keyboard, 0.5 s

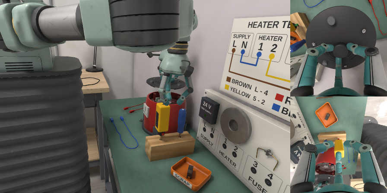R 97 210 538, 0 100 1, -96 -1 29, 32, tips 0 -24 147, 21 12 147, -21 12 147. L 114 220 827, -1 100 1, -55 -1 84, 36, tips 0 32 145, 19 -11 146, -21 -12 145. Base. Camera 481, 2 35 94, 100 -5 0

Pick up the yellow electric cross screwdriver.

R> w1 x1 L> d1 f42 s2 x15
